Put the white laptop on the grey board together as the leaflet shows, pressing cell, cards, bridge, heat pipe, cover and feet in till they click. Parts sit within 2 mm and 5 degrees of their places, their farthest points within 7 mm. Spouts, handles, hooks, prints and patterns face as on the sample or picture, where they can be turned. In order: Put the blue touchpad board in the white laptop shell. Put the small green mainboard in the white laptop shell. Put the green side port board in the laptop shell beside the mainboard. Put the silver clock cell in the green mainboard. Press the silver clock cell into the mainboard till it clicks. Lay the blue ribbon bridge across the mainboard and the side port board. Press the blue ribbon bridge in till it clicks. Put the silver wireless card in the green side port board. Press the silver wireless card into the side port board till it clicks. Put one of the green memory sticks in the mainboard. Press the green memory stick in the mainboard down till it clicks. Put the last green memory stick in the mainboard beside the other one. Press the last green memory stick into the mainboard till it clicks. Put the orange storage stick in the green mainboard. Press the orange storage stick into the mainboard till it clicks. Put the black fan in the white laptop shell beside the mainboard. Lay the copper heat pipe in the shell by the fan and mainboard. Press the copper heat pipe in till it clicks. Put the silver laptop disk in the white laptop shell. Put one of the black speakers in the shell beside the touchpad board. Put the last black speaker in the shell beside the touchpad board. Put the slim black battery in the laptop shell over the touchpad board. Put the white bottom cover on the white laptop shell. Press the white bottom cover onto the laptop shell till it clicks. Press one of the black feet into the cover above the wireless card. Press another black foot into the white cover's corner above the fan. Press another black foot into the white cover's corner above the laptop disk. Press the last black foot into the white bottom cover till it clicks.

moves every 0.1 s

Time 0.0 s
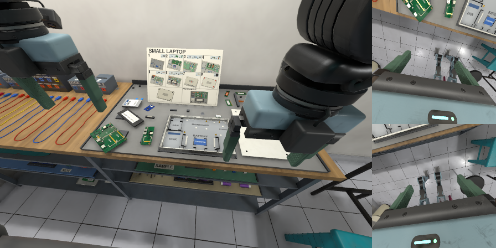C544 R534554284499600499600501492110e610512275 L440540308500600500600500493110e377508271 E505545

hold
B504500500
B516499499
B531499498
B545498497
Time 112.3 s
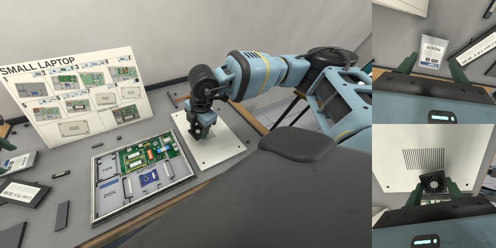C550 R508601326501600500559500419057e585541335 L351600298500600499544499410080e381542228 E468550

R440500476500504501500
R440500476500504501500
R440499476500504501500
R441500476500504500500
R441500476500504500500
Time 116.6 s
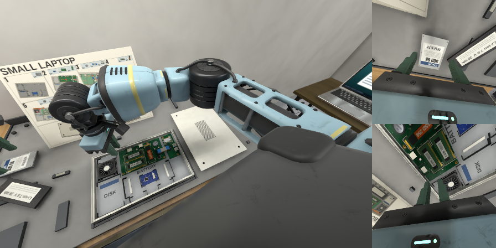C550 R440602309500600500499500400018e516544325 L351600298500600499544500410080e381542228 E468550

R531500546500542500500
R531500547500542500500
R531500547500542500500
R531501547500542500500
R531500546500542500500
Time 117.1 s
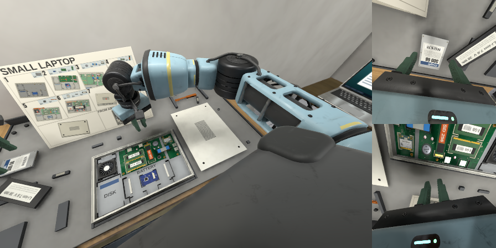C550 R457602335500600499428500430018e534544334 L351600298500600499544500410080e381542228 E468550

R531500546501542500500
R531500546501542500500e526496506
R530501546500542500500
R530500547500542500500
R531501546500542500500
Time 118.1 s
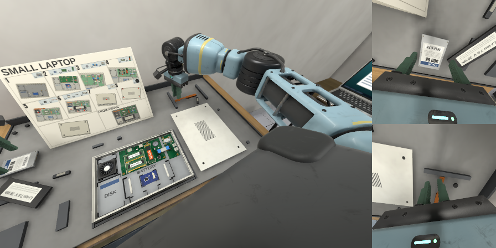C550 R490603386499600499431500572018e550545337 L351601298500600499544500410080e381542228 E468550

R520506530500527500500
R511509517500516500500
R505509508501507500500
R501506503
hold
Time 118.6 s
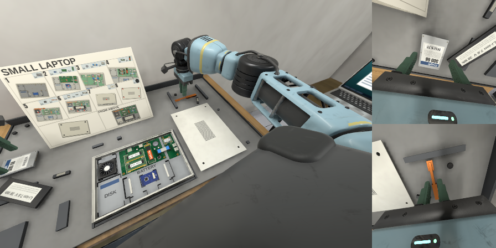C550 R496607395499600500454500589018e547546337 L351601298500600499544500410080e381542228 E468550

R499501500500500500500
hold
hold
hold
R501500500500496500500
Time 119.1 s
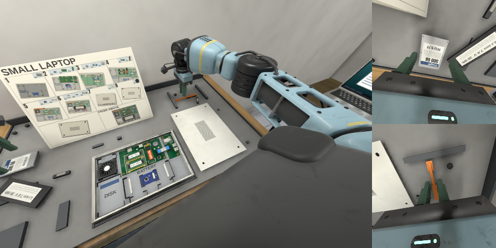C550 R495607395499600500453500588018e546546337 L351601298500600499544500410080e381542228 E468550

R503499501500490500500
R506499502500479500500
R508499504500466500500
R510499505500457500500
R511499505500454500500
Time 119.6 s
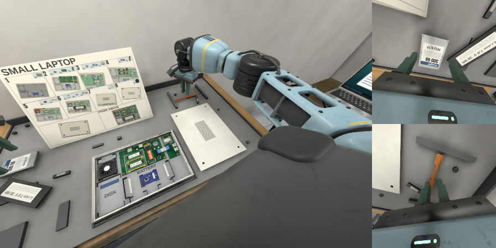C550 R499607397499600499413500550018e548546337 L351601298500600499544500410080e381542228 E468550

R512499505501452500500
R512499505501451500500
R511499505500451500500
R512499505500451500500
R512499505500451500500
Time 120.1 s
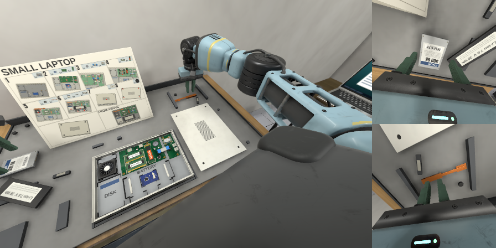C550 R506606399500600500407500462018e552546338 L351601298500600499544500410080e382542228 E468550

R512499505500451500500
R511499505500451501500
R511499505500451501500
R512499505500450500500
R512499504501451500500
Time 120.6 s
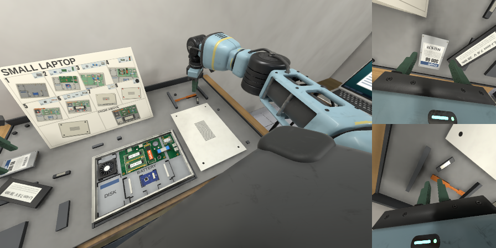C550 R512606402500600500474500403018e554545338 L351601298500600499544500410080e381542228 E468550

R511499505501452500500
R511499505500454500500
R508499504500463500500
R506500502500474500500
R503500501500485500500
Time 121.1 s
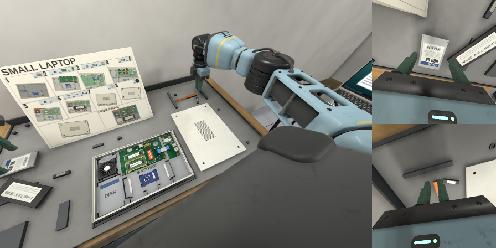C550 R517605404500600500540500409018e557545338 L351601298500600499544500410080e381542228 E468550

hold
hold
R500500500
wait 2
R499500500500503500500
R498500499500509500500
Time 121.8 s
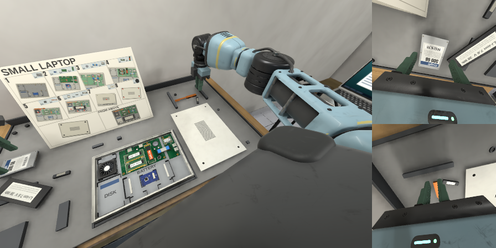C550 R517605404500600500541500409018e556545338 L351601298500600499544500410080e381542228 E468550

R495499497500522501500
R492499496500534501500
R490499496500543502500
R489499495499547502500
R490499495499549502500
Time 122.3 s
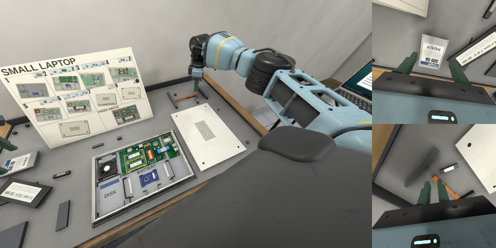C550 R513605402497600500478500403018e557545338 L351601298500600499544500410080e381542228 E468550

R489499495499549502500
R489499496498549502500
R489499495498549502500e499497501
R489499495498549502500
R490499495498549502500
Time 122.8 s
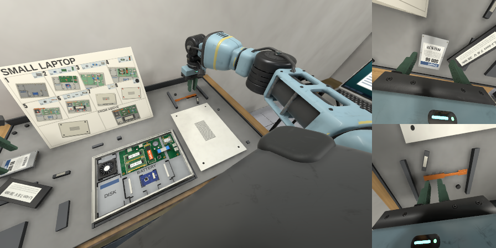C550 R507604399494600501409495458018e558545338 L351601298500600499544500410080e381542228 E468550

R489499495497549502500
R489499495497549503500
R489499495497549503500
R490499495496549503500
R489499495495548503500
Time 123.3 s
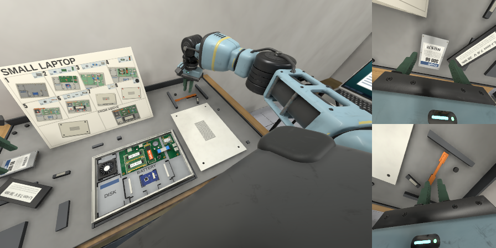C550 R501603397491600502412491547018e558545338 L351601298500600499544500410080e381542228 E468550

R489499495495547502500
R491499496496540502500
R493500496497531502500
R496500498498518501500
R498500499499507500500
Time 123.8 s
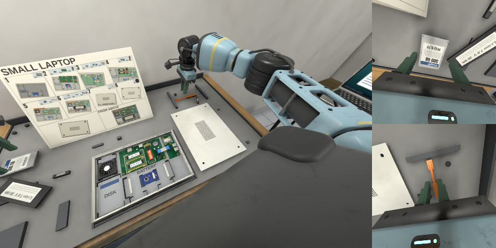C550 R496603394489599502458493591018e557546338 L351601298500600499544500410080e381542228 E468550

R500500500500502500500
hold
hold
hold
R500502500499499497500
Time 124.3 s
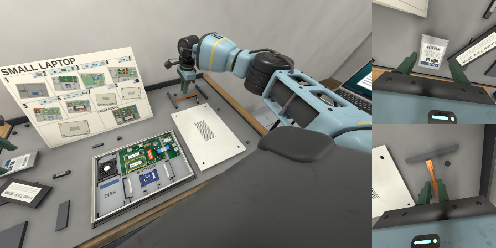C550 R496603394489599503460493591018e557546338 L351601298500600499544500410080e381542228 E468550

R500504500498498494500
R499504500498498493500
R500503500499498494500
R500501499500499496500
hold
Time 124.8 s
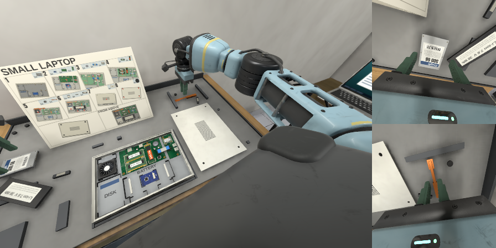C550 R496605394499600500457499590018e549545337 L351601298500600499544500410080e381542228 E468550

R500500500
hold
hold
R500501500
R500504500499500500500
R500509500
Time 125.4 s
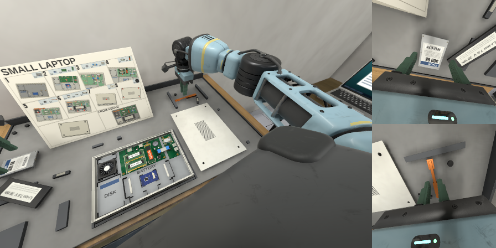C550 R496606394499600499457500590018e548546337 L351601298500600499544500410080e381542228 E468550

R499514500
R500516500500501500500
R500516500
R500511500
R500506500
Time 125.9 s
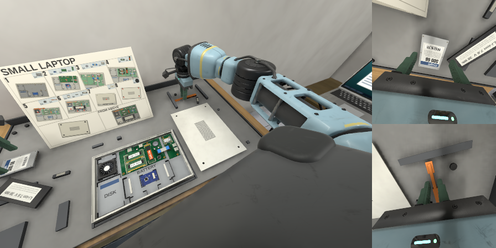C550 R496613394499600499457500590018e547549337 L351601298500600499544500410080e381542228 E468550

hold
R500501500
hold
hold
R500500500500500500482
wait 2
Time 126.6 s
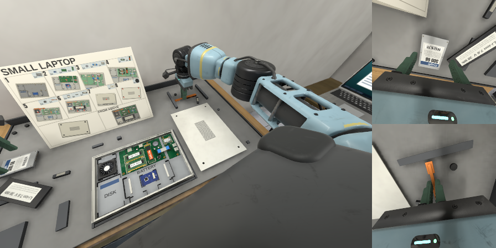C550 R496614394499600499457500590007e547549337 L351601298500600499544500410080e381542228 E468550

hold
hold
hold
R500490500
R500480499
R499473497500497500500
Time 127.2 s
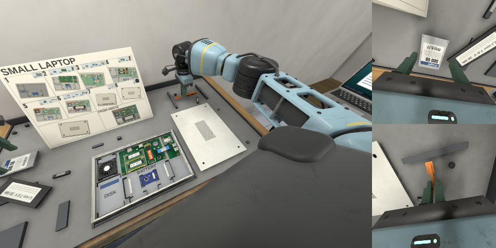C550 R496608394499600499457500590007e548547337 L351601298500600499544500410080e381542228 E468550

R498473492500493500500
R495483480500484500500
R491494468500475500500
R486500459500466500500e519497502
R483500454500461500500
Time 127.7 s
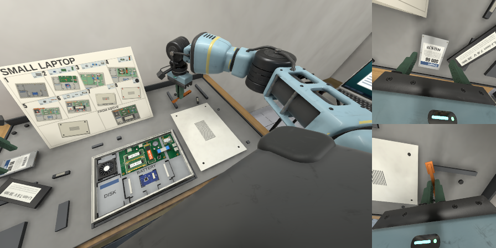C550 R491602378499600500422500563007e557543338 L351600298500600499544500410080e381542228 E468550

R481499453500459500500
R479498453500458500500
R477499453499457500500
R476500455499457500500
R474500457500457500500
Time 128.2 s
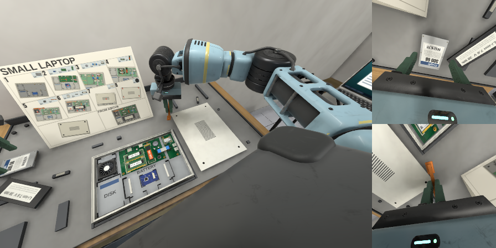C550 R480601353499600499401499488007e557543338 L351600298500600499544500410080e381542228 E468550

R473499458500457500500
R472499459500458500500
R470500461500457500500e473497496
R468500463500457500500
R467499464500457501500
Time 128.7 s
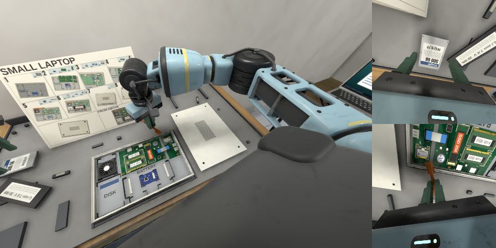C550 R463601331500600499441499419007e543543336 L351600298500600499544500410080e381542228 E468550

R466499464499456501500
R464499466500456500500
R463499468500457500500
R462500470500458500500
R466502475500462501500
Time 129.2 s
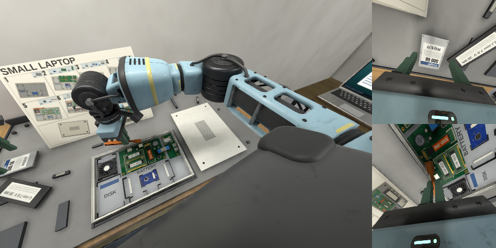C550 R444600314500600499517499401007e522543328 L351600298500600499544500410080e381542228 E468550

R472505480500469501500
R481509488500480501500
R490511494500489500500
R496508498
R499504500
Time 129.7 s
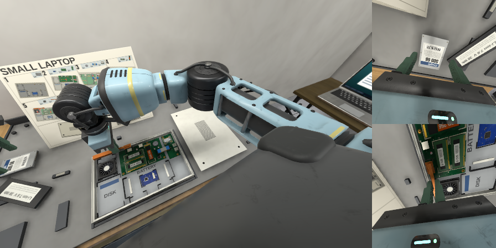C550 R437605309500600499543499410007e513545323 L351600298500600499544500410080e381542228 E468550

R500501500500500501500
hold
R500500500500500500500
hold
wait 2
R500501500
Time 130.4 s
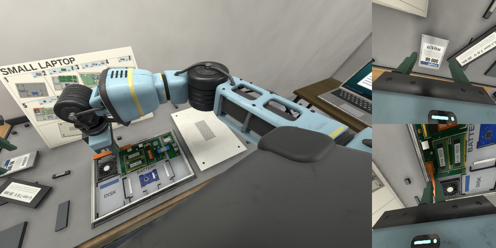C550 R437605309499600499543499410007e513545323 L351600298500600499544500410080e381542228 E468550

R500503499
R500507499
R500511499
R500511500
R500509500
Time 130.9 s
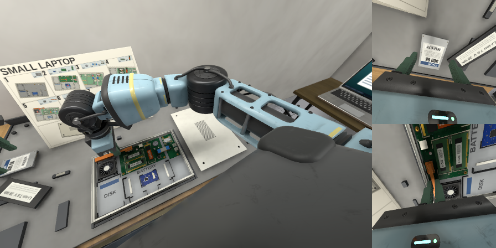C550 R437609308499600499543499410007e513548323 L351600298500600499544500410080e381542228 E468550

R500506501
R499503501
R499501501
R500501500
R500503500
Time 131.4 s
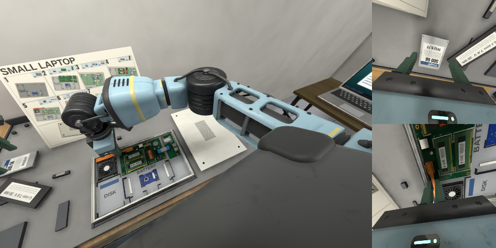C550 R437611309499600499543499410007e513549322 L351600298500600499544500410080e381542228 E468550

R500504500
hold
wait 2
R500501500
R500500500500500500510
R500500500500500500504
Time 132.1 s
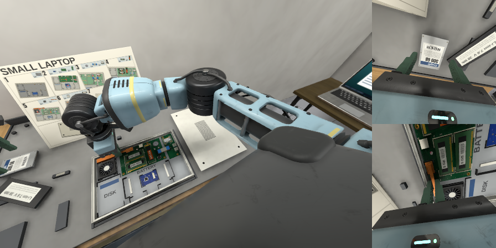C550 R437611309500600499543499410008e513549322 L351600298500600499544500410080e381542228 E468550

R500500499
hold
R500500500
R500498500
R500496500
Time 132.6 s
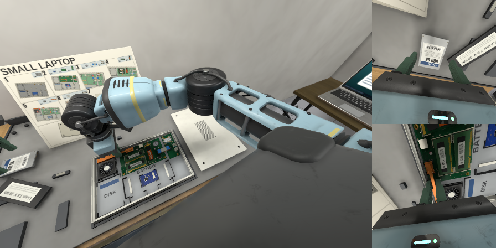C550 R437611308500600499543499410011e513549322 L351600298500600499544500410080e381542228 E468550

R500495500
R502495501500500500489
R509497504
R515499508
R519500510
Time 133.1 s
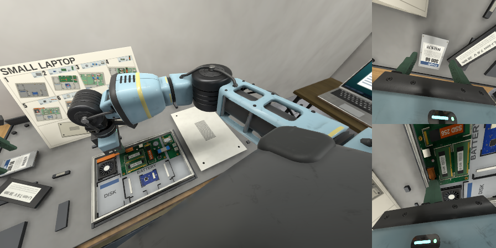C550 R441609311500600499543500410000e516548325 L351600298500600499544500410080e381542228 E468550

R518501509499500500500
R512502505
R505504502
R501510500
R500516500
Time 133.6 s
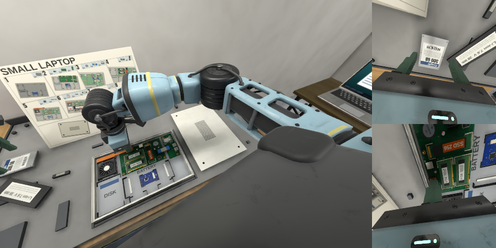C550 R445611313499600499543499410000e521549328 L351600298500600500544500410080e381542228 E468550

R500519500
R500524500
R500525500 L498502502500500499500
L498502502
hold
hold
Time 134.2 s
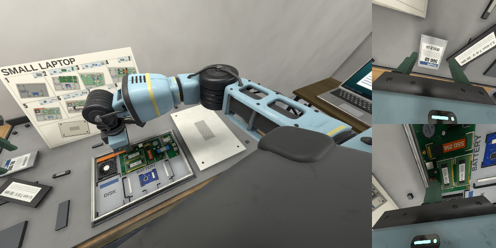C550 R445611313499600499543500410000e521549328 L351600298500600500544500410080e381542229 E468550

hold
E508500
E532500
E564500
E592500
E602500
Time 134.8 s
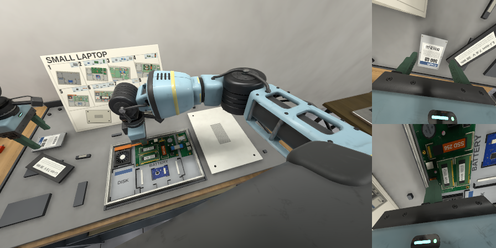C550 R463611324499600499523500403000e540549322 L368600329500600500523500403080e383542254 E480550

E590500
E560500
hold
hold
hold
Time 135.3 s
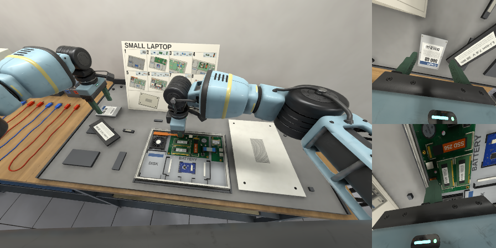C550 R494611331499600500491500400000e566549305 L405600366500600500491500400080e395542291 E499550

hold
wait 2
R500519500 L500502504
R500511500 L501503506
R500495500 L503504506500501500500
R500479499 L503505505
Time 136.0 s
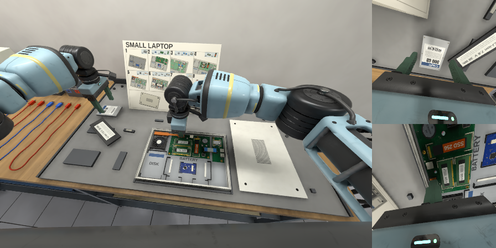C550 R494610330499600499490499400000e567548303 L406601367500600500490500400080e397542291 E499550

R500472499 L501509503
R500480499e500486501 L501515500
R500491500 L500519500
L500518500
L500513500
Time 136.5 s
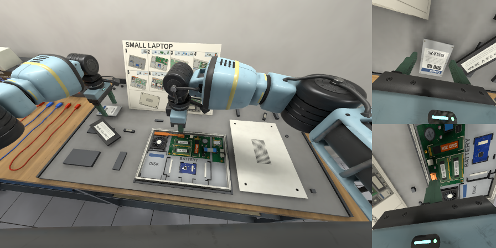C550 R495602330499600499490499400000e568543304 L407608368500600500490500400080e399546292 E499550

L500507500
hold
hold
hold
hold
L500500500500500500485
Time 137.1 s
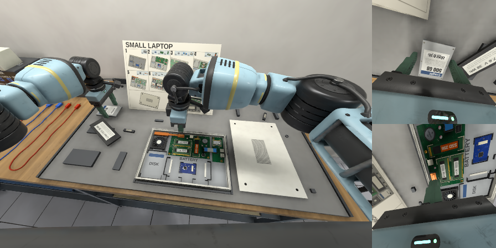C550 R494602330499600499490499400000e568543304 L407610368500600500490500400080e400547292 E499550

hold
hold
L500501500500500500493
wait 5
L500502500
hold
hold
R503501501500501500540 L500491499
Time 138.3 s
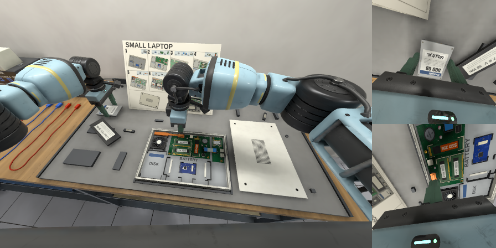C550 R495602330499600499490499400000e568543304 L407610368500600500490500400069e400547292 E499550

R508501503500501500540 L501481498500501500500
R521500507501502501540 L505477494500504500500
R536500511501503501540 L513481488500508500500e486487492
R549500515501505502532 L523489476500516500500
R557500518501506502500 L532496466500523500500
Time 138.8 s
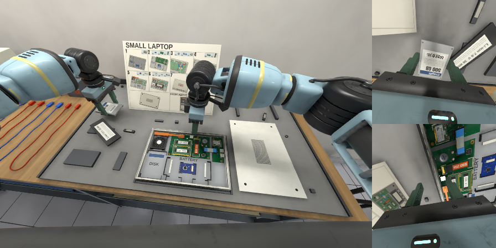C550 R512602336497600501484500401060e581543302 L414601360499600500472500404069e393542288 E499550

R561500519501507502500 L538500458499527500500
R561500519501506502500 L542499456499529500500
R562500519500506502500 L543500454499530499500e488497491
R562500519500507503500 L543501454499530499500
R561500519501507503500 L543500454499530500500
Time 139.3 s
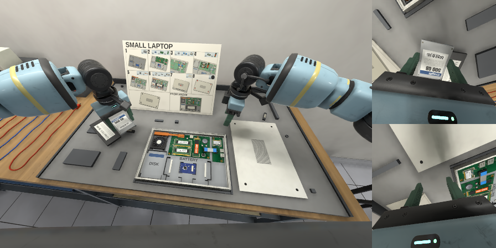C550 R546602346492600502471500404060e605544293 L437601337499600500426500432069e384541282 E499550

R561500519501506502500 L543500455499530500500
R561500519501506502500e523497485 L543500455499531499500
R561500519501506502500 L542500455499531499500e509499507
R560500518501506502500 L542500455500530500500e514498511
R558501518500506502500 L542500456500529500500e519499514
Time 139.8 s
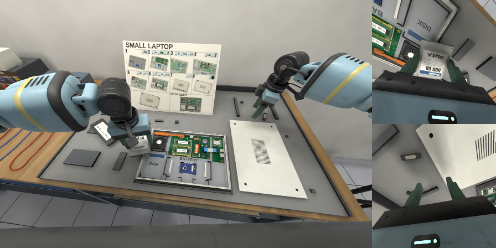C550 R579602357489599505461500408060e617544285 L460601313499600501402499482069e387541284 E499550

R550504515500505502500 L536503461499525500500e520502514
R538505512501504502500 L529506469499521500500
R523509507501503501500 L518510480499513500500
R510509504 L509510490500506499500
R503506501 L503508497500502499500
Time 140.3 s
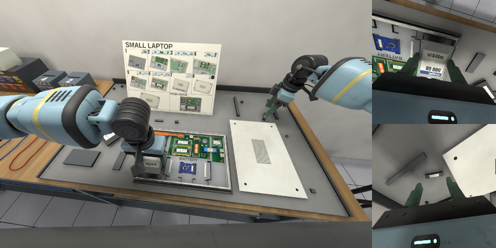C550 R593606362486599506456500410060e619546283 L471605301499600500400499509069e395543290 E499550

R500503500 L501504499500501500500
hold
hold
hold
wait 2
L500499501
